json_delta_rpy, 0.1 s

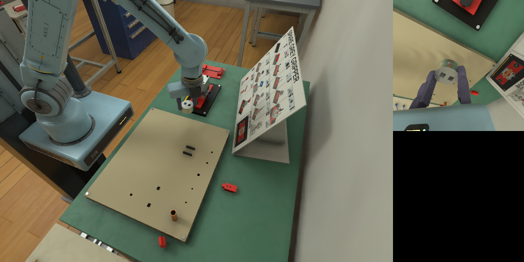R 485 190 99, 0 0 -100, 76 65 0, 41. Base. Camera 712 -303 602, -26 58 -77, 92 38 -2

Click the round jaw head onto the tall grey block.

{"arm": {"position": {"x": -2.9, "y": 23.5, "z": 4.3}, "rotation": {"roll": 0.1, "pitch": 0.0, "yaw": 0.4}, "grip": 0.44}}
